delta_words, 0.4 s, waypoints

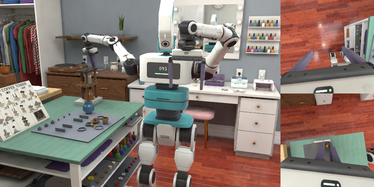R -386 353 2248, 17 95 25, 82 0 -57, 19. L 208 278 1195, 0 100 0, -95 0 32, 128. Base. Camera 654, 0 25 97, 100 0 0

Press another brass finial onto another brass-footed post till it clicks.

R up 5 tipaway 0 close 19 L right 0 B500500500
